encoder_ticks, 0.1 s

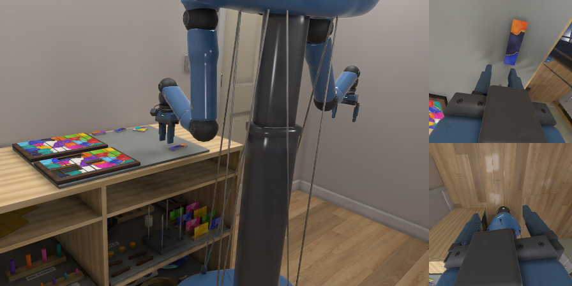R joints 52 30 84 0 -114 0, 403 -624 131, 0 0 -100, -78 -62 0, 94. L joints 17 -16 129 0 -113 -72, 314 287 60, 0 1 -100, -82 -57 0, 39. Torso joints 727. Base. Camera -1180 497 532, 92 -26 -30, -25 -97 6
2635,2395,3004,2048,747,2047,94,2237,1870,3515,2042,760,1227,39,727,0,0,2048

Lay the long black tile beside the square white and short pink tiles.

2635,2395,3003,2048,747,2047,94,2129,1869,3505,2047,772,1348,39,727,0,0,2048
